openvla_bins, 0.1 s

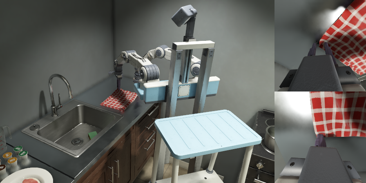R 0 4 2087, -6 88 48, -86 -28 42, 0. L -175 -40 2147, -4 88 47, 36 46 -82, 28. Camera 1886, 3 -89 -45

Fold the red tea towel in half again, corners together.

128 128 128 128 128 128 0 128 128 128 128 128 128 90
